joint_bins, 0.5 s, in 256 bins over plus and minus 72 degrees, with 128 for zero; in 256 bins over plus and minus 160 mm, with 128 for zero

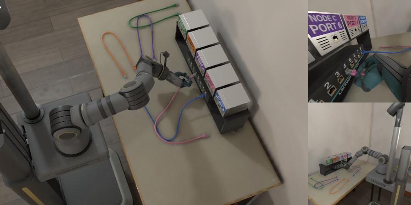R joints 8 72 48 92 49 -84 25, 612 127 852, 87 11 -48, 10 -99 -5, 0, tips 14 32 91, 16 47 93, 5 38 53. Torso joints 547. Base. Camera 133 -627 2351, 17 42 -89, 94 -35 2

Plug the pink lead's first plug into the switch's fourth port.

128 129 127 127 127 129 129 0 128 128 128 128 128 128 128 128 128 128 128 128 128
